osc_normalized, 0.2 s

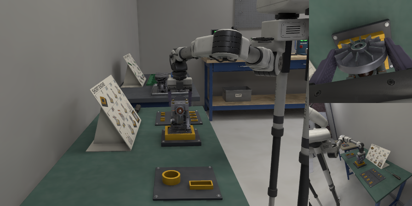R 611 -62 965, 1 0 -100, -100 4 -1, 79. Base. Camera 666 1247 1290, 5 -97 -23, -100 -4 -4

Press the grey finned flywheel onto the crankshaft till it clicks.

[-0.004, 0.027, -0.014, 0.000, -0.001, -0.014, -0.26, 0.000, 0.000, 0.000]
